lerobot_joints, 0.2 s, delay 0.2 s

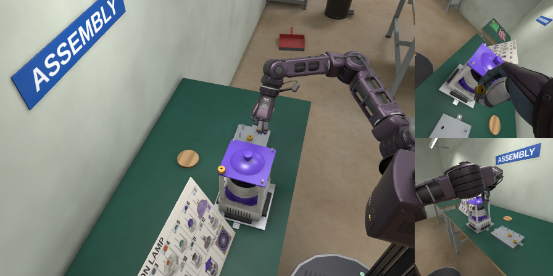R joints 113 60 -106 92 132 -73 -58, 473 -211 265, 0 0 -100, 9 100 0, 18, tips 13 23 104, 20 54 105, 6 54 105, -9 35 47, -18 35 43. Torso joints 647. Base. Camera 371 609 1124, 24 -62 -74, -95 -32 -3
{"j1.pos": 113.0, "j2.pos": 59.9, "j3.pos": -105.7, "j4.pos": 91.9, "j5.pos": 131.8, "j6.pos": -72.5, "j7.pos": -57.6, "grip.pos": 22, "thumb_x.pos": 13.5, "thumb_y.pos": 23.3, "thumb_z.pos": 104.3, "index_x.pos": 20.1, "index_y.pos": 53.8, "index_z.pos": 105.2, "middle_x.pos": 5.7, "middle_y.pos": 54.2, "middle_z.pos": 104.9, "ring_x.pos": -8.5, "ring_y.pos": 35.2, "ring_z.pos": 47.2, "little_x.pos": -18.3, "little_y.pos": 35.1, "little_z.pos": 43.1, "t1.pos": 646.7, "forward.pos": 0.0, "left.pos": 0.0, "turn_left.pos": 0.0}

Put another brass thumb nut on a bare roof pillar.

{"j1.pos": 116.3, "j2.pos": 53.2, "j3.pos": -102.4, "j4.pos": 94.4, "j5.pos": 138.2, "j6.pos": -79.7, "j7.pos": -61.7, "grip.pos": 4, "thumb_x.pos": 14.7, "thumb_y.pos": 37.5, "thumb_z.pos": 100.3, "index_x.pos": 18.9, "index_y.pos": 46.1, "index_z.pos": 102.4, "middle_x.pos": 5.2, "middle_y.pos": 46.4, "middle_z.pos": 102.0, "ring_x.pos": -8.6, "ring_y.pos": 35.4, "ring_z.pos": 47.0, "little_x.pos": -17.9, "little_y.pos": 34.3, "little_z.pos": 43.7, "t1.pos": 646.8, "forward.pos": 0.2, "left.pos": 0.1, "turn_left.pos": 0.0}
